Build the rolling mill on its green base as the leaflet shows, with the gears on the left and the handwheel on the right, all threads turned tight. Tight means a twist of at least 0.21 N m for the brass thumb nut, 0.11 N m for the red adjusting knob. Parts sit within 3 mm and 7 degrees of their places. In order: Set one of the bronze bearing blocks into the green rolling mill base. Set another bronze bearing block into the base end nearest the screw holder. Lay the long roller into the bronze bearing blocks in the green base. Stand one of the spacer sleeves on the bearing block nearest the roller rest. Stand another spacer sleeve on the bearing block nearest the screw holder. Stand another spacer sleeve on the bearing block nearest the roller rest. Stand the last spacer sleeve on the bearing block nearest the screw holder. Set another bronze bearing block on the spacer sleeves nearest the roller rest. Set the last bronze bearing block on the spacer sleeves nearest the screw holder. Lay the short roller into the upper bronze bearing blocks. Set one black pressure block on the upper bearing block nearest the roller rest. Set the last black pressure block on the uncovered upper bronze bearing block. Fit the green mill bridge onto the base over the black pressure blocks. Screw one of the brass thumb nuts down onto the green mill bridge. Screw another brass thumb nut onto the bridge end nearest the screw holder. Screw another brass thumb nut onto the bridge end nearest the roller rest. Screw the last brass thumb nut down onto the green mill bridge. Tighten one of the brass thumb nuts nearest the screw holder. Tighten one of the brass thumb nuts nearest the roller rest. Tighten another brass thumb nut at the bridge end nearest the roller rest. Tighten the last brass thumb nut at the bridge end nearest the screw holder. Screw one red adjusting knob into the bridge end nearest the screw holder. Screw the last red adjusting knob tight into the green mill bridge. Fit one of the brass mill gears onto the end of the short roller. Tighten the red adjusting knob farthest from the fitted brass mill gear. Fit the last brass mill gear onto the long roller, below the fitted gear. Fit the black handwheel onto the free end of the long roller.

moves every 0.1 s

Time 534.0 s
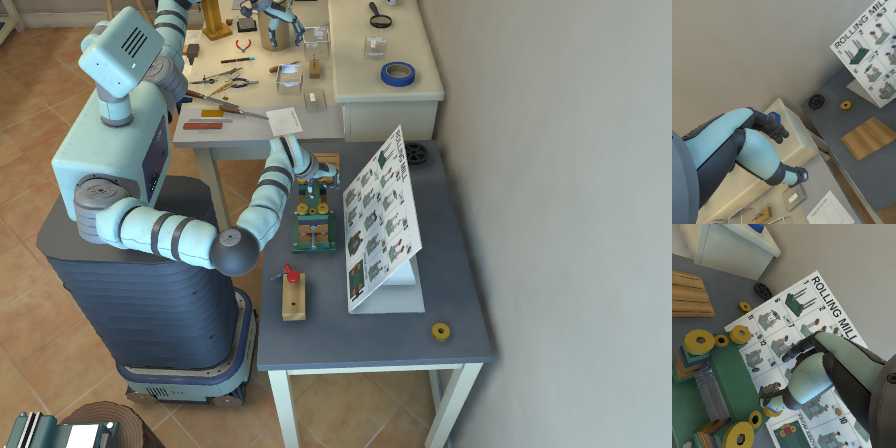C549 R492730480500600500590500544035t513507604i513572605m505536562e451687397 L465682578500600500401500486048t513491604i517431606m504430605e384666613

R499499508t500507500i500493500
R489498504t500503500i500497500
R479498496t500506500i500495500
R478498487t501514498i501487498m500500498
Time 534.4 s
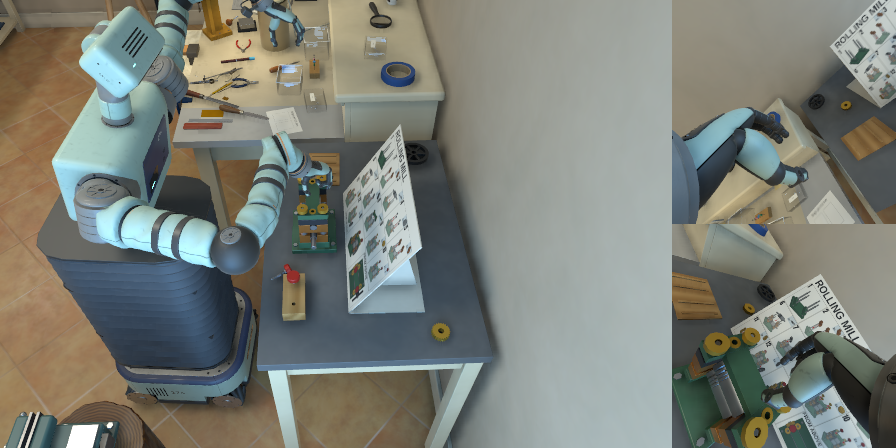C549 R487730480500600500590500544025t513514604i513565605m505536562e451686397 L465682578500600500401500486048t513491604i517431606m504430605e384666613

R483498482t500502500i500497500m500501500
R491499483t499496500i499505501m500500501
R498500486m500500501
R501500487t500496500
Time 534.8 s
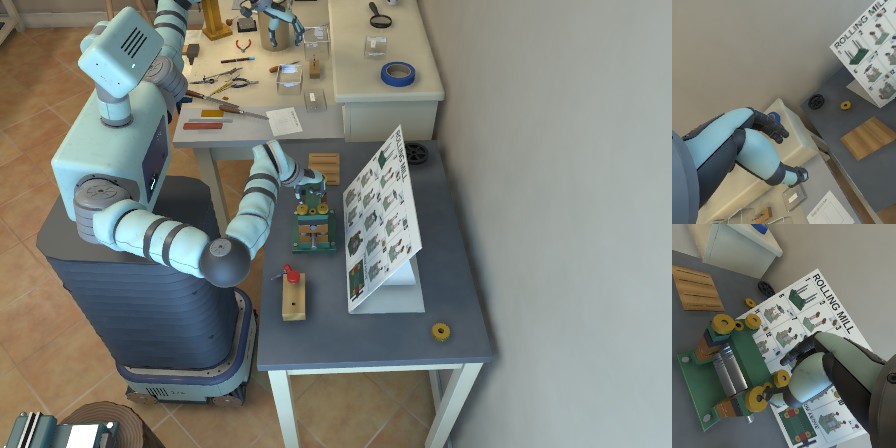C549 R484730474500600500590500544025t513514604i513565605m505537562e448686390 L465682577500600500401500486048t513491604i517431606m504430605e384666613

R502499488i500501500
R500499492
hold
hold
hold
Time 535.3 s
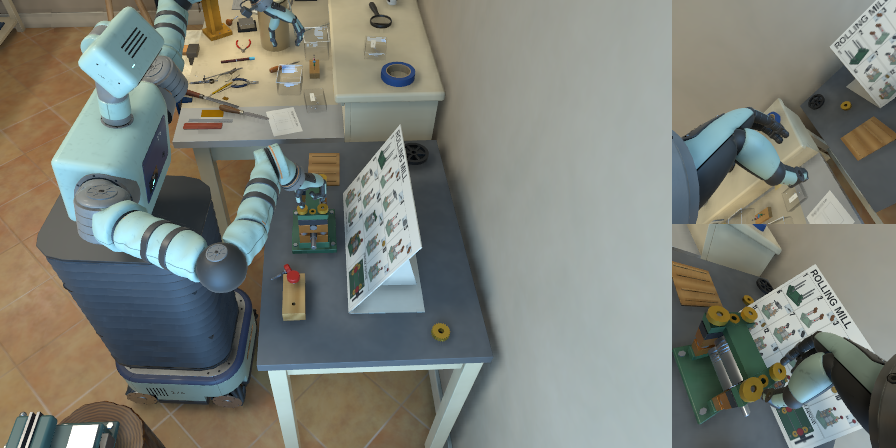C549 R485730471500600500590500544027t513513604i513566605m505537562e447686387 L465682578500600500401500486048t513491604i517431606m504430605e384666613

Rt500503500i500497500
Rt500505500i500495500
Ri500495500
Rt500504500i500494500
